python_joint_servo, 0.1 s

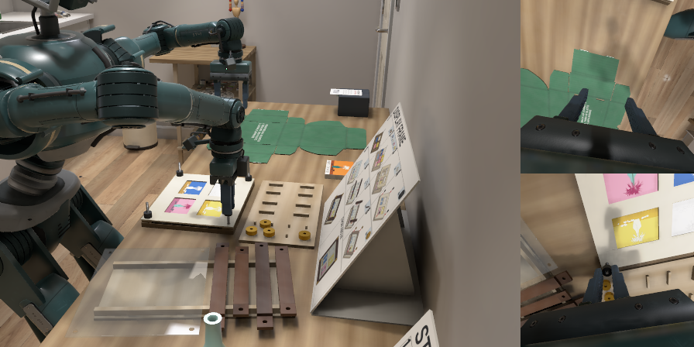R joints 105 22 -114 104 -80 70 -103, 419 -60 63, 0 0 -100, 0 100 0, 17. L joints 140 90 -127 123 -84 101 -57, 327 397 156, 0 0 -100, -100 0 0, 67. Torso joints 328. Base. Camera 660 -1060 588, -16 90 -40, 99 17 0
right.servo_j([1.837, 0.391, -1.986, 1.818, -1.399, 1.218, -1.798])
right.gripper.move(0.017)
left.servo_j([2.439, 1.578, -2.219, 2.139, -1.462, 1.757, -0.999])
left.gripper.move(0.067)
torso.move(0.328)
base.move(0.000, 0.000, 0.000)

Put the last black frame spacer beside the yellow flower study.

right.servo_j([1.828, 0.389, -1.991, 1.817, -1.409, 1.210, -1.795])
right.gripper.move(0.008)
